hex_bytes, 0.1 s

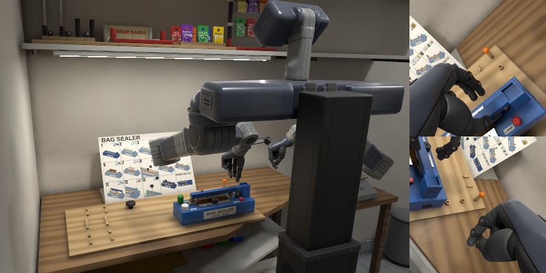R 322 477 1387, 0 100 0, -92 0 39, 0, tips 11 55 119, 22 44 121, 7 46 64, -10 43 56, -22 42 51. L 139 490 1284, 0 100 0, 30 0 -95, 32, tips 15 -23 125, 24 -70 126, 6 -70 125, -10 -40 66, -21 -39 60. Base. Camera 657, 1 25 97, 100 -3 0

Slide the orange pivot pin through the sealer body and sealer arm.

800800800800800800FF18008008008008008007FB7FA8128017FE8158097F480E800800800800800800AB28008008008008008008008008008008008008008008008008007A4
